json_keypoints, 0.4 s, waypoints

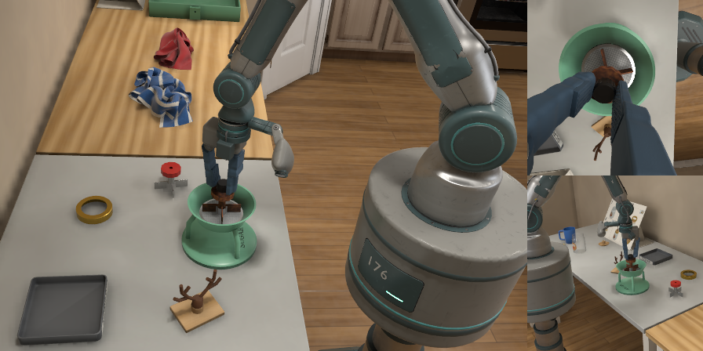R 285 -357 174, 1 0 -100, -47 88 0, 26. Base. Camera 870 352 920, -55 -57 -61, -77 63 10
{"arm": {"points": [283.8, -357.1, 294.4, 295.7, -377.0, 174.5, 274.2, -336.3, 174.4]}, "base": [0.0, 0.0, 0.000]}

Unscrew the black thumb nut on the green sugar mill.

{"arm": {"points": [278.3, -366.0, 294.2, 288.6, -367.2, 174.2, 268.7, -364.8, 174.1]}, "base": [0.6, 0.5, 0.001]}
